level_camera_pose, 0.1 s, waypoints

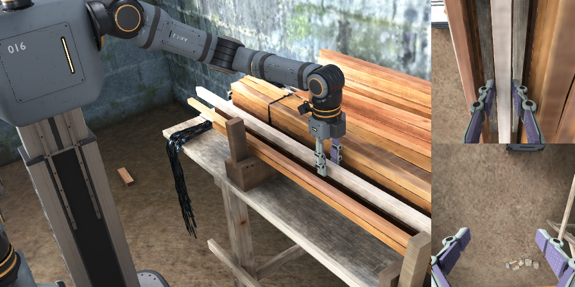R -356 571 476, 0 100 0, 86 0 52, 106. L 184 704 1035, 0 100 0, 86 0 51, 30. Camera 836, -7 50 86, 99 14 0
R411643369500600500586500552106 L546676509500600500586500551030

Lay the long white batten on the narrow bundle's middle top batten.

L546676508500600500586500551000
